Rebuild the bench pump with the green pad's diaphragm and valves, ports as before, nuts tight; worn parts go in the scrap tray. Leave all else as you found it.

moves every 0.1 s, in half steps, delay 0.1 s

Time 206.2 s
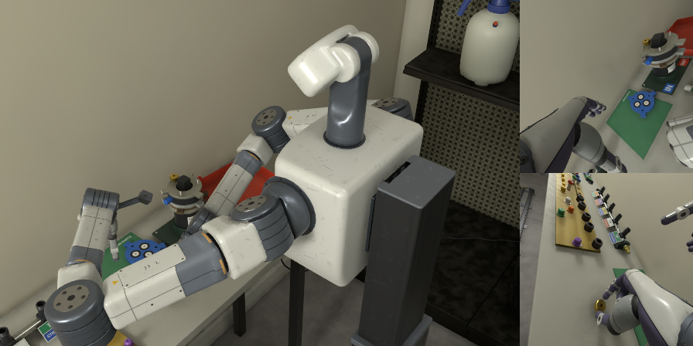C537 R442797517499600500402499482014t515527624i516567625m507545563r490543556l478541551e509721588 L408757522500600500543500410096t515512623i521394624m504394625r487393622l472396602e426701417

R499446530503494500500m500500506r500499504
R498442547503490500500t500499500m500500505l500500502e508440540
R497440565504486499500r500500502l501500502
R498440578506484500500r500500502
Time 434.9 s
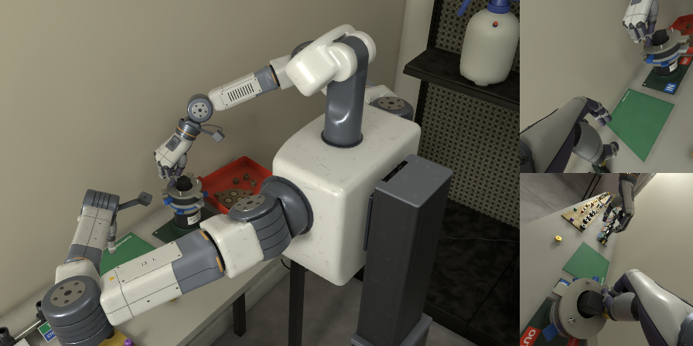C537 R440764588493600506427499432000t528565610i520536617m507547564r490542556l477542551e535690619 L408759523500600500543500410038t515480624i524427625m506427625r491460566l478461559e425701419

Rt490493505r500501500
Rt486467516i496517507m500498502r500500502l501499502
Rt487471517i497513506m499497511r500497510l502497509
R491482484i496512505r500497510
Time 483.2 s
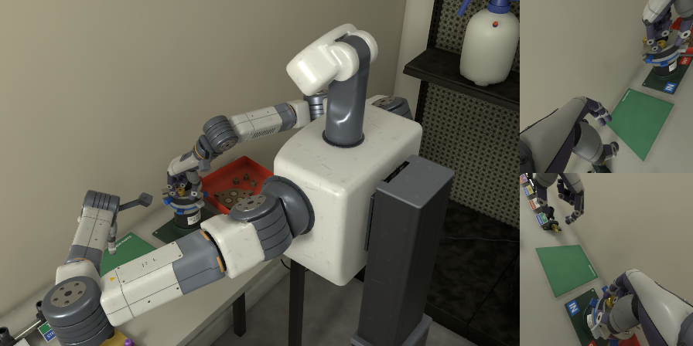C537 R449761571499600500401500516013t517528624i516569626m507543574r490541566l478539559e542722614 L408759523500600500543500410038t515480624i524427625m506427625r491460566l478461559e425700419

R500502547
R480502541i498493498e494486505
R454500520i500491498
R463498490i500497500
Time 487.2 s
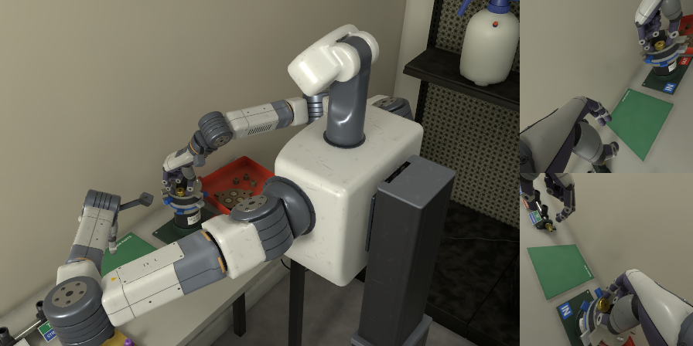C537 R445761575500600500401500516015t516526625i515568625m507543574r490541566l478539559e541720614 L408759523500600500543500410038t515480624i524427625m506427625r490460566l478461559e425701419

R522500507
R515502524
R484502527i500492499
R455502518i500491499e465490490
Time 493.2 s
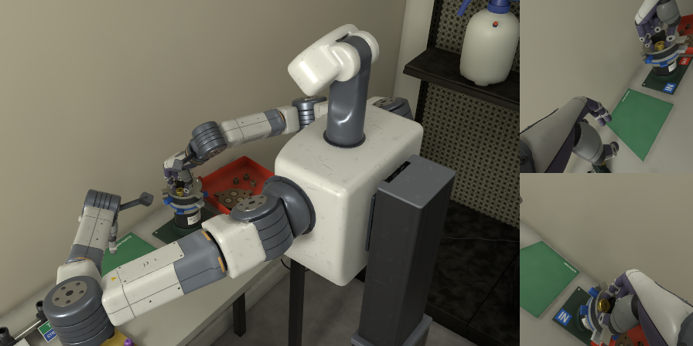C537 R445761575500600500418500557012t512527624i516565625m507545562r490543556l478541551e534723609 L408759523500600500543500410038t515480624i524427625m506427625r490460566l478461559e425701419

Rt502496500i499505500m500499508r500498506l500498505
Rt502500500m500499507r500499504
R500494500m499500505r500497504l500500502
R500480500m499500504r500498503l501500502
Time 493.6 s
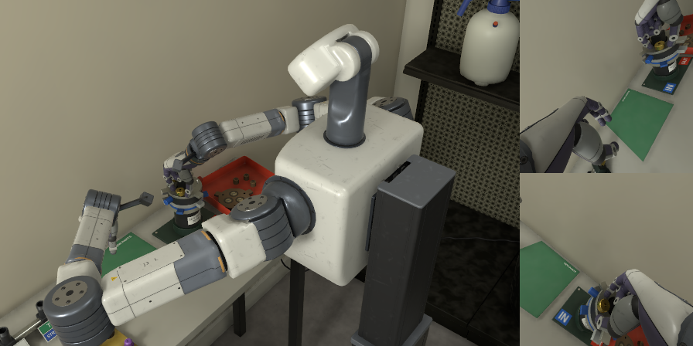C537 R445761575500600500418500557021t514522624i515572625m507543570r490541561l478539556e534723609 L408759523500600500543500410038t515480624i524427625m506427625r490460566l478461559e425701419

R503466500r500499503
R506458500i500499500
R518460509500502500500l500500502
R542472522r500501501
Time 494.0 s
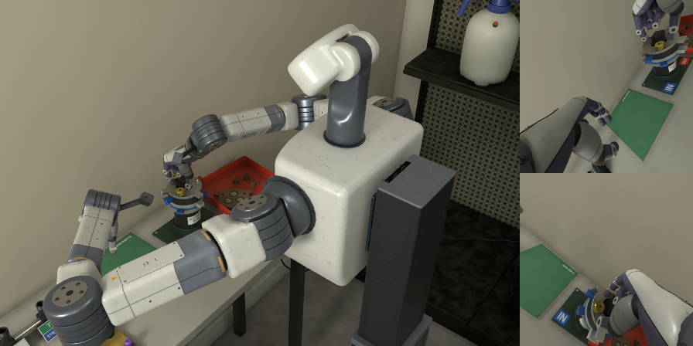C537 R445755575500600499418500557020t515522624i515572625m506543574r490539564l479539557e533721610 L408759523500600500543500410038t515480624i524427625m506427625r490460566l478461559e425701419

R567490532500504500500r500501501l500500502e560492533
R582506541500506500500r500501501e578496536
R590518544500506500500
R592522543500504500500r500500501
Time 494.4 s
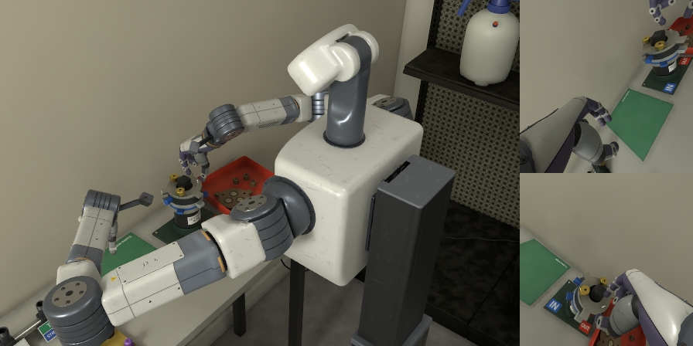C537 R458752582499600500420500560020t515522624i515571625m506543574r490540565l478539560e545719616 L408759523500600500543500410038t515480624i524427625m506427625r490460566l478461559e425701419

R592524543500504497500
R592528543500506497500
R590532544500506500500e611486511
R587538541500506500500e610480506
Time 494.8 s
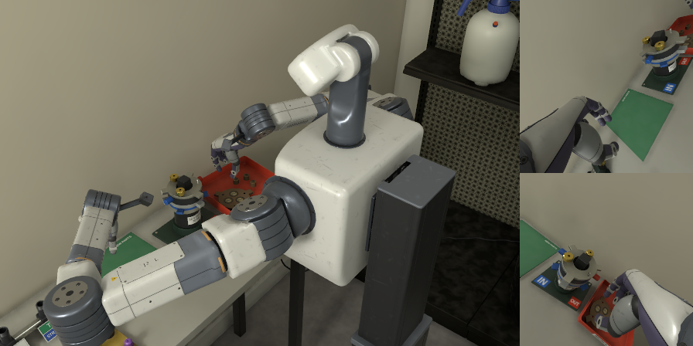C537 R478757591500600500422500563020t515522624i515571625m506543574r490540566l478539560e567720621 L408759523500600500543500410038t515480624i524427625m506427625r491460566l478461559e425701419

R585544541500506500500
R583552539500506500500
R580554539500506500500
R580554539500506497500
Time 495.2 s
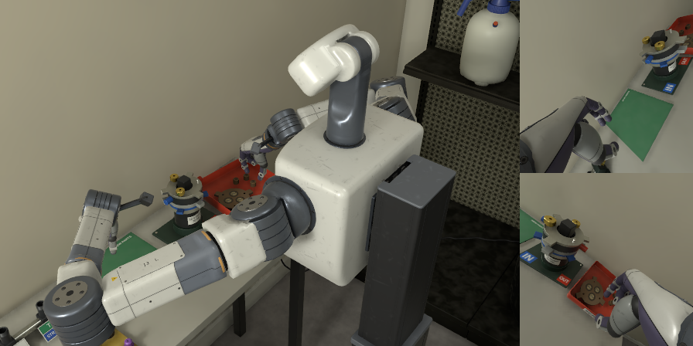C537 R497767600499600500425499566020t515522624i515571625m506543574r490540566l478539560e591716621 L408759523500600500543500410038t515480624i524427625m506427625r490460566l478461559e425701419

R579554538502504499500
R576556537500504500500
R568556534500506500500
R553556526
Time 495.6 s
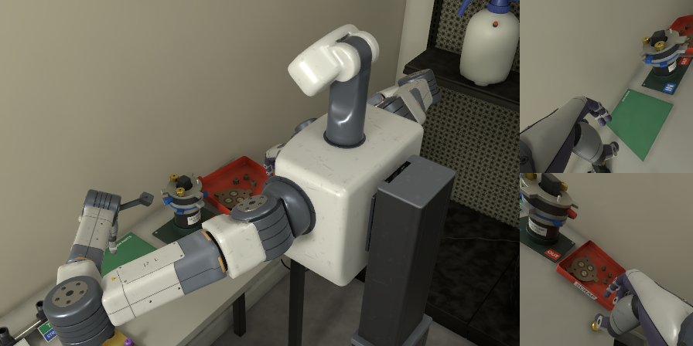C537 R514779608500600500428500569020t515522624i515571625m506543574r490540566l478539560e609709616 L408759523500600500543500410038t515480624i524427625m506427625r491460566l478461559e425701419

R534552516500502500500
R518542509
R507528505
R501514502
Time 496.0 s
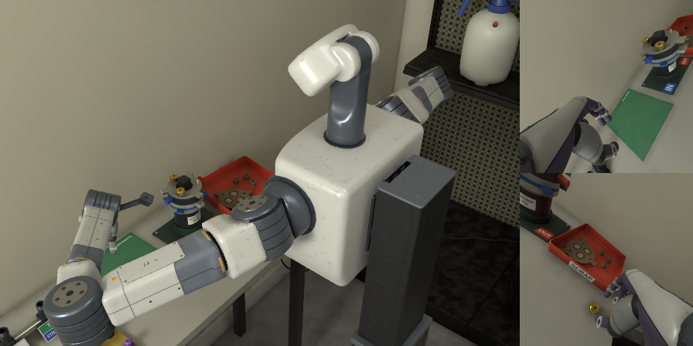C537 R522790612500600500429500571020t515522624i515571625m506543574r490540566l478539560e614707614 L408759523500600500543500410038t515480624i524427625m506427625r490460566l478461559e425701419

hold
hold
hold
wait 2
R496512501
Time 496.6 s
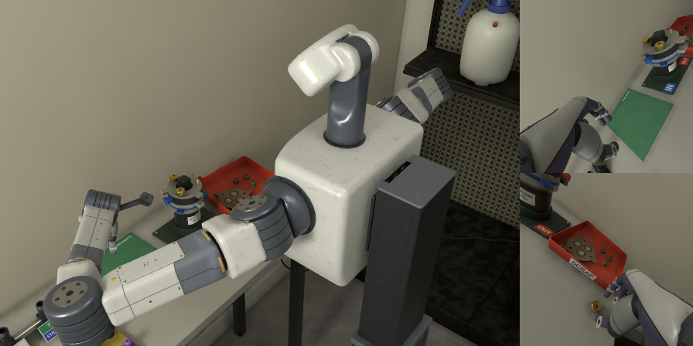C537 R522791613500600500429500571020t515522624i515571625m506543574r490540566l478539560e614708614 L408759523500600500543500410038t515480624i524427625m506427625r490460566l478461559e425701419

R494526502
R497532503498500501500
R498532501
R500528500e488510502
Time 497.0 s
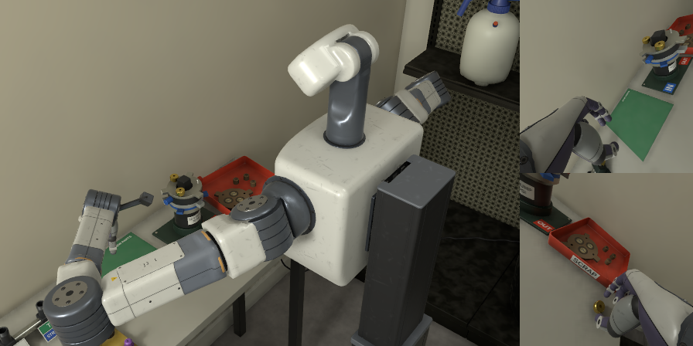C537 R522797613500600500429500571020t515522624i515571625m506543574r490540566l478539560e612711614 L408759523500600500543500410038t515480624i524427625m506427625r490460566l478461559e425701419

R500520500
R498510501
hold
hold
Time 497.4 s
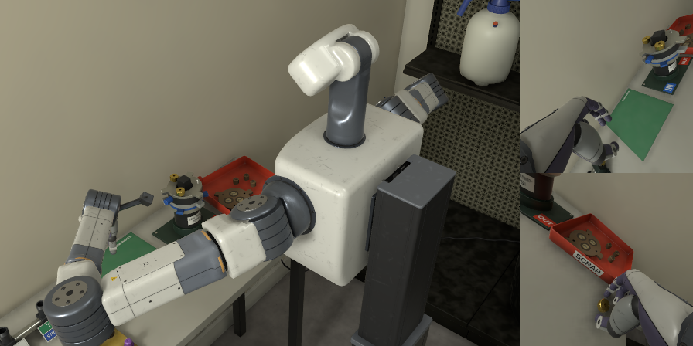C537 R521800613500600500429500571020t515522624i515571625m506543574r490540566l478539560e611713614 L408759523500600500543500410038t515480624i524427625m506427625r490460566l478461559e425701419

hold
Rt500504500i500495500
hold
Ri500495500
Rt500503500i500495500
Rt500503500i500495500
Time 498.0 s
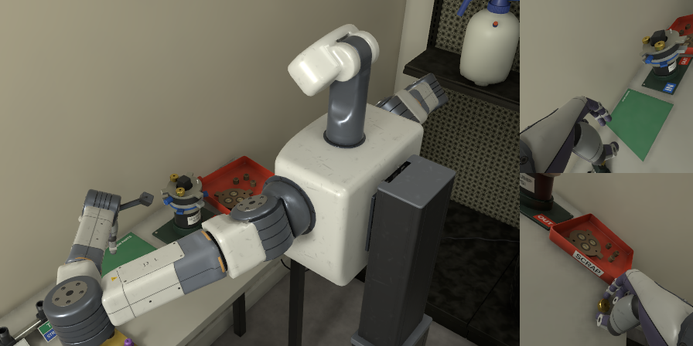C537 R521800613500600500429500571014t515526624i515567625m506543574r490540566l478539560e611713614 L408759523500600500543500410038t515480624i524427625m506427625r490460566l478461559e425701419

Rt500503500i500495500
Rt500499500i500498499
Rt501505499i501493498m500500499r500500499l500500499
Rt501512497i501488496m500500497r500500497l501500497
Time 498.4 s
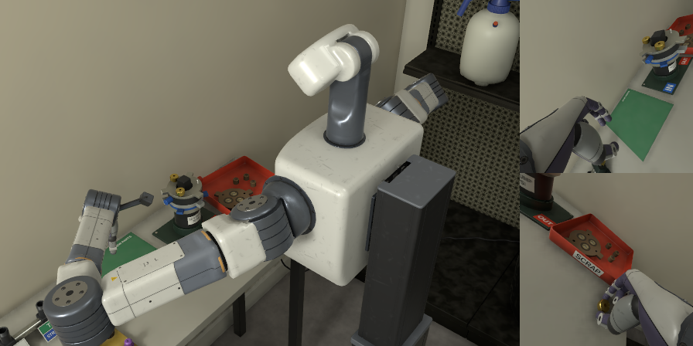C537 R521800613500600500429500571012t515527624i515564626m506543574r490540566l478539560e611713614 L408759523500600500543500410038t515480624i524427625m506427625r490460566l478461559e425701419

Rt502516496i502486496
Rm500500497r500500497l501501497
Rt501516496i502486496m500500497r500500497l501500497
Ri502485495m500500497r500500497l500500498
